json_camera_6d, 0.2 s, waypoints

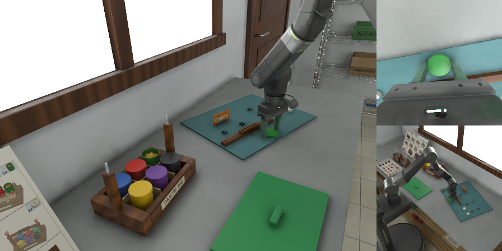R 312 22 977, 5 88 47, -85 29 -44, 58. Base. Camera 526, -5 -88 -48
{"arm": {"position": [0.312, 0.022, 0.977], "rotation": [0.528, 0.377, -0.761, -0.847, 0.291, -0.444], "gripper": 0.058}, "base": [0.000, 0.000, 0.000]}

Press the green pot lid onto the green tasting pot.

{"arm": {"position": [0.292, 0.004, 0.958], "rotation": [0.577, 0.363, -0.732, -0.815, 0.313, -0.487], "gripper": 0.048}, "base": [0.000, 0.000, 0.000]}
